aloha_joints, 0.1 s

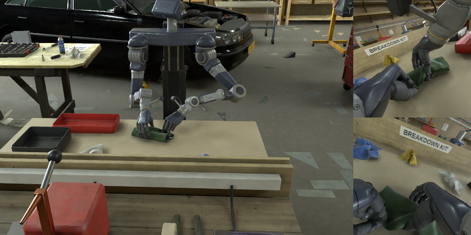R joints 21 9 -41 108 -5 -72 42, 495 -93 842, 15 28 -95, 96 -26 7, 58, tips 13 0 124, 21 73 125, 4 74 126, -13 74 122, -28 77 110. L joints 53 47 -108 104 17 -30 55, 455 -24 841, 13 -47 -87, -85 40 -34, 0, tips 14 -40 125, 17 -52 126, 6 -45 63, -10 -43 56, -22 -42 51. Torso joints 560. Base. Camera 2179 155 1744, -90 -6 -43, -6 100 -1
[0.918, 0.816, -1.889, 1.817, 0.297, -0.517, 0.954, 0.00, 0.014, -0.040, 0.125, 0.017, -0.052, 0.126, 0.006, -0.045, 0.063, -0.010, -0.043, 0.056, -0.022, -0.042, 0.051, 0.375, 0.163, -0.712, 1.886, -0.095, -1.261, 0.726, 0.61, 0.013, 0.000, 0.124, 0.021, 0.073, 0.125, 0.004, 0.074, 0.126, -0.013, 0.074, 0.122, -0.028, 0.077, 0.110, 0.560, 0.000, 0.000, 0.000]

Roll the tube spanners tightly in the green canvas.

[0.918, 0.816, -1.890, 1.817, 0.297, -0.517, 0.954, 0.00, 0.020, -0.076, 0.105, 0.024, -0.016, 0.105, 0.006, -0.045, 0.063, -0.010, -0.043, 0.056, -0.022, -0.041, 0.051, 0.374, 0.168, -0.711, 1.888, -0.088, -1.269, 0.728, 0.58, 0.013, 0.002, 0.125, 0.021, 0.073, 0.125, 0.004, 0.073, 0.125, -0.013, 0.073, 0.122, -0.028, 0.078, 0.110, 0.560, 0.000, 0.000, 0.000]
